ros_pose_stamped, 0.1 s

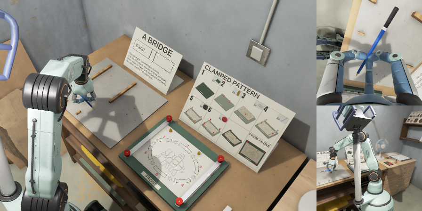R 338 331 108, 4 15 -99, 100 -6 3, 1, tips 0 -14 133, 6 2 131, -5 3 131. Base. Camera -44 -522 1147, 44 45 -78, 72 -70 1
pose: {position: {x: 0.3381, y: 0.3313, z: 0.1078}, orientation: {x: -0.727, y: -0.683, z: -0.065, w: 0.043}}
gripper: {position: 0.0012}
thumb: {thumb_x: 0.0000, thumb_y: -0.0144, thumb_z: 0.1331}
index: {index_x: 0.0055, index_y: 0.0019, index_z: 0.1312}
middle: {middle_x: -0.0049, middle_y: 0.0026, middle_z: 0.1309}
base: {forward: 0.0000, left: 0.0000, turn_left: 0.000}

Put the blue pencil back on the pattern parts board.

pose: {position: {x: 0.3160, y: 0.3784, z: 0.0971}, orientation: {x: -0.716, y: -0.697, z: -0.030, w: 0.021}}
gripper: {position: 0.0051}
thumb: {thumb_x: 0.0000, thumb_y: 0.0006, thumb_z: 0.1221}
index: {index_x: -0.0137, index_y: -0.0077, index_z: 0.1132}
middle: {middle_x: 0.0139, middle_y: -0.0077, middle_z: 0.1130}
